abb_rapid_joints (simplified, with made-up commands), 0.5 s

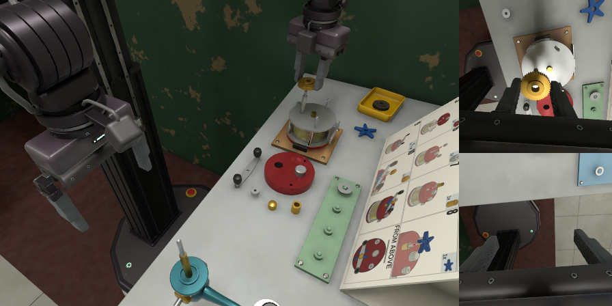R joints -49 -8 9 133 -14 -83 2, 209 -243 177, 0 0 -100, 0 -100 0, 110. L joints -22 3 -7 115 5 -93 76, 337 199 159, 0 0 -100, 96 -27 0, 42. Torso joints 915. Base. Camera 485 -369 489, -39 60 -70, 86 51 -3
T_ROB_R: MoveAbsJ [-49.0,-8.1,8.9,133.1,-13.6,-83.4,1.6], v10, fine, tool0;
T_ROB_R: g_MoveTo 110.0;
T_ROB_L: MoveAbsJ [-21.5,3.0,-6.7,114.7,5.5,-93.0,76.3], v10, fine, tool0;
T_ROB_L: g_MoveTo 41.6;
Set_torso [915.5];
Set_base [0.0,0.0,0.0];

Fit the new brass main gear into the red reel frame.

T_ROB_L: MoveAbsJ [-21.3,3.5,-7.9,114.4,6.0,-93.0,77.7], v10, fine, tool0;
T_ROB_L: g_MoveTo 32.2;
